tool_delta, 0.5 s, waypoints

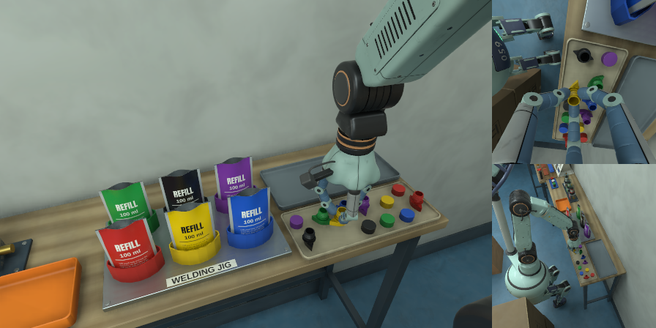R 162 443 424, 0 100 0, 3 0 100, 14, tips 0 -15 146, 13 7 146, -14 8 146. Camera 523, -3 61 79, 100 4 0

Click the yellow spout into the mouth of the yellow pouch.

R592487430500500493511t500528482i465480470m534480471
